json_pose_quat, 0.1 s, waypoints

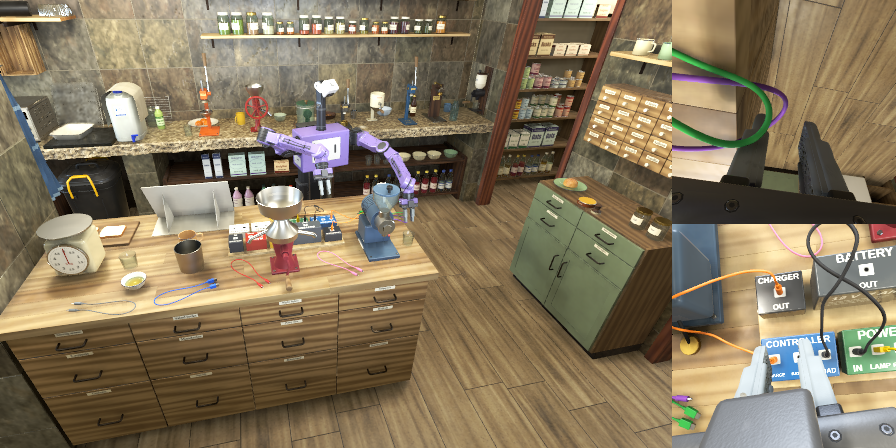R 623 -243 219, 52 -10 -85, -19 -98 0, 27. L 751 224 3, 33 -8 -94, 24 97 1, 30. Base. Camera 2213 -1005 1128, -75 39 -53, 45 89 1
{"right": {"position": [0.623, -0.243, 0.219], "rotation": [0.026, 0.957, -0.090, 0.273], "gripper": 0.027}, "left": {"position": [0.751, 0.224, 0.003], "rotation": [0.171, 0.119, 0.978, -0.018], "gripper": 0.030}, "base": [0.000, 0.000, 0.000]}

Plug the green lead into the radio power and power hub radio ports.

{"left": {"position": [0.746, 0.225, 0.012]}, "base": [0.000, 0.000, 0.001]}
